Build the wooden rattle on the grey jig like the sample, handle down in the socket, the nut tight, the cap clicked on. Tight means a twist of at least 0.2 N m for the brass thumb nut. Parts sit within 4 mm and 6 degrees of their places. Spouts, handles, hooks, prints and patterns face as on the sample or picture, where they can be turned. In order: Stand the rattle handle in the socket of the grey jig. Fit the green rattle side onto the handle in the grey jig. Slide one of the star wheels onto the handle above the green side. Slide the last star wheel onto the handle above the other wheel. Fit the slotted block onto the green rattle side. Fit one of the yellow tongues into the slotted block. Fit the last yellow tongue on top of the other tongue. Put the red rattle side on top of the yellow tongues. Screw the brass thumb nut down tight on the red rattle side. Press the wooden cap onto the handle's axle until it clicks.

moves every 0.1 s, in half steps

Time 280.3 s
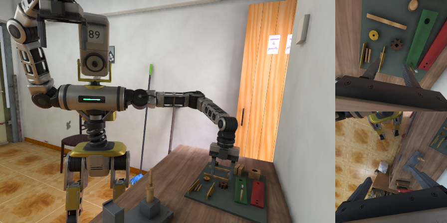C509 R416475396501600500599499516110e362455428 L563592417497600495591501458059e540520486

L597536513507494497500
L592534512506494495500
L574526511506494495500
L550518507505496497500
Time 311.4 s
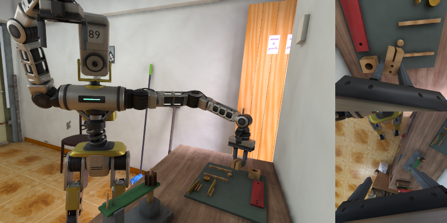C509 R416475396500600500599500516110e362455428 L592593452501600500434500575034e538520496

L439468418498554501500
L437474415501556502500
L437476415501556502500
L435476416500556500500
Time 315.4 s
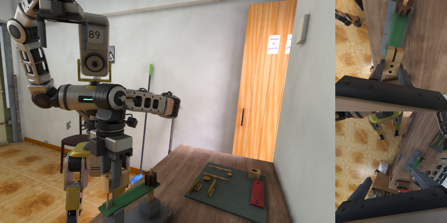C509 R416475396501600500599500516110e362455428 L468563350500600500577500437034e502520413

L498520501
L500524500
L500526500
L500520500
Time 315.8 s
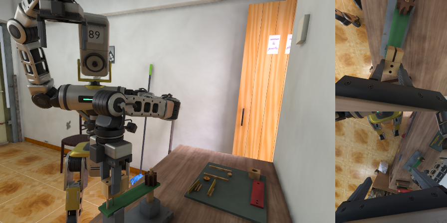C509 R416475396501600500599500516110e362455428 L468567350500600500577500437034e502522413

hold
hold
hold
L500520500
L500534500e504510503
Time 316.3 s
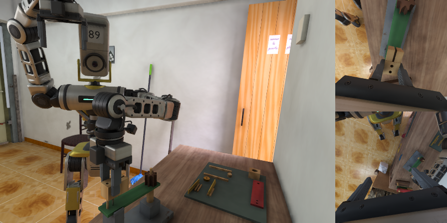C509 R416475396501600500599499516110e362455428 L468569350500600500577500437034e502523413

L500538500
L501534502
L500532500
L500528500
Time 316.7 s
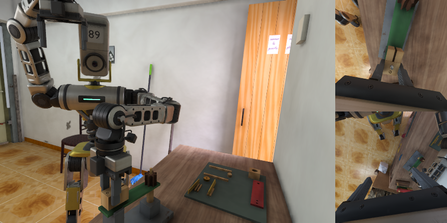C509 R416475396501600500599499516110e362455428 L468575350500600500577500437034e502525413

hold
hold
hold
L500506500
L500502500500500500515
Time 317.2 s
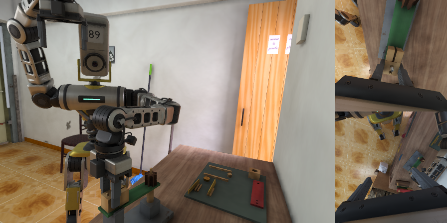C509 R416475396501600500599500516110e361455428 L467576350500600500577500437039e502526413

L500500500
hold
hold
L500496500
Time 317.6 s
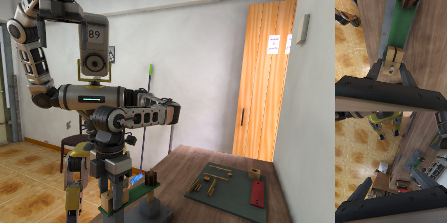C509 R416475396501600500599500516110e362455428 L467576350500600500577500437049e502526413

L502480499
L503458501
L506438508
L515428517500500500493
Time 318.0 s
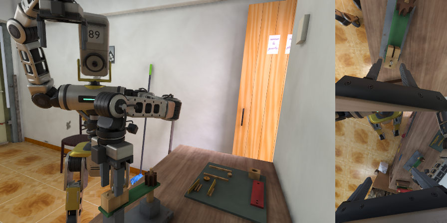C509 R416475396501600500599499516110e362455428 L469565351500600500577500437049e503522413

L533438533500498500500
L549456552e556480538
L562482566502496499500e570492553
L570502573e577508568
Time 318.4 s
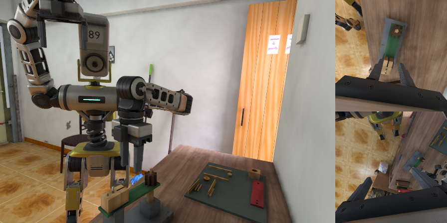C509 R416475396501600500599500516110e362455428 L480558363501600500579499438042e515518422

L571510575501496502500e573512574
L570512573501496502500e566510577
L570512573502496499500
L571512575502496499500
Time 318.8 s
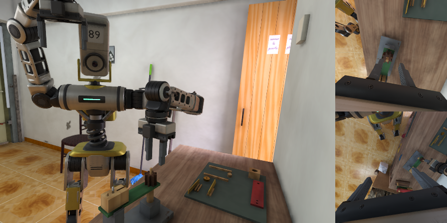C509 R416475396501600500599499516110e362455428 L496560380500600500580500441042e529521439

L571512575
L570510573500498500500
L570512573500496500500
L571512575
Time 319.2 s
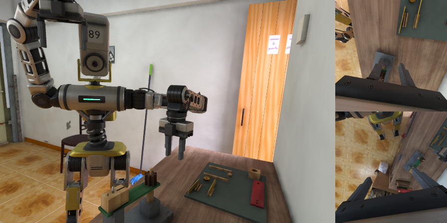C509 R416475396501600500599499516110e361455428 L511563396500600499582499443042e538522459

L570514573503496501500
L569518571
L564530565500496500500
L556544557500496500500
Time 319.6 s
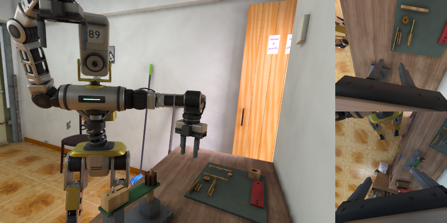C509 R416475396501600500599499516110e361455428 L526568412500600499584500445042e540522480

L540558543
L527566529
L517570516
L508572507
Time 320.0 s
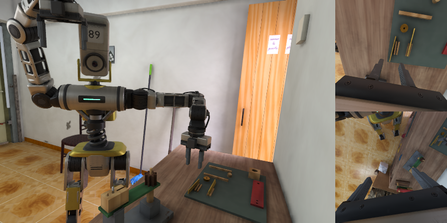C509 R416475396501600500599499516110e361455428 L531583417499600500584501445042e540521489

L504574503
L500570500
L500556500
L500538500
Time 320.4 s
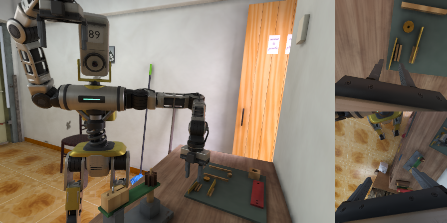C509 R416475396501600500599499516110e361455428 L532597418500600500584500445042e540523487

L500518500
hold
L500500500
hold
L500502500500500500476
L500516500500498500500
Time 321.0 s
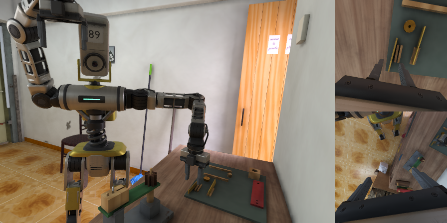C509 R416475396501600500599500516110e361455428 L532599418500600500584500445040e540523486

L500530500
L501532502
L501526502
L500514500
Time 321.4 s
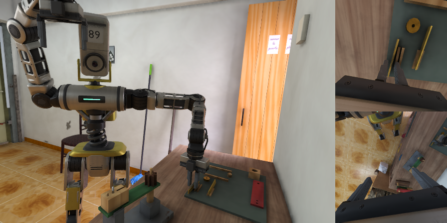C509 R416475396501600500599500516110e362455428 L532605418500600500584500446018e540524485

hold
hold
L500500500500500500482
hold
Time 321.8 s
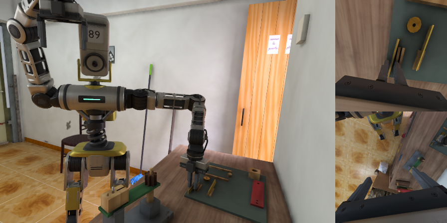C509 R416475396501600500599500516110e361455428 L532605418500600500584500446002e540524484

hold
hold
L500498500
L499480498
L498458496
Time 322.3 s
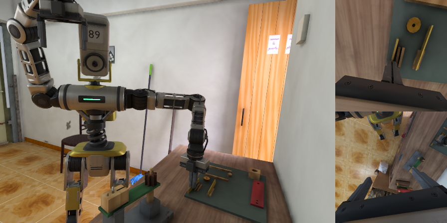C509 R416475396501600500599500516110e361455428 L532605418500600500584500446002e540524485

L493440486
L486430471
L476434449500502500500
L466442430500504500500
